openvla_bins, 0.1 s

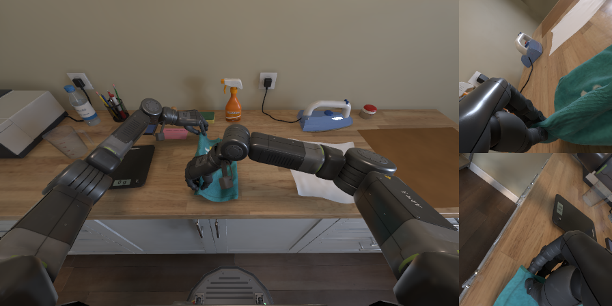R -93 111 559, -2 67 74, -100 -4 1, 0, tips 17 42 122, 21 58 125, 4 57 125, -12 53 121, -27 55 109. L -116 -87 737, 31 40 86, -93 33 18, 0, tips 15 -38 126, 23 -52 126, 4 -53 127, -12 -47 121, -28 -49 110. Base. Head 0 48. Camera 1480, 0 -67 -74

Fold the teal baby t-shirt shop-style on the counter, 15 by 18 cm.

134 122 121 128 125 131 0 128 128 128 128 128 128 128 128 128 128 128 128 128 128 128 135 122 121 130 133 125 0 128 128 128 128 128 128 128 128 128 128 128 128 128 128 128 128 128 128 128 128
